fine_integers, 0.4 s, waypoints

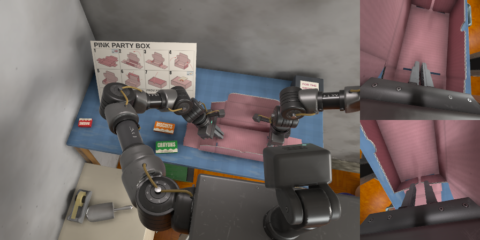R 450 -79 65, 1 0 -100, 100 -5 1, 22. L 467 118 18, -3 -59 -81, -100 8 -2, 6. Base. Camera -80 164 1194, 45 10 -89, 16 -99 -3
44964,-7886,6522,22721,21621,181,2232,46740,11837,1810,17733,-19369,6012,607,0,0,0

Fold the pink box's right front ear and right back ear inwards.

45115,-7935,5393,22788,21678,8,3612,46561,12088,2314,18333,-19073,5816,4607,-7,-1,2
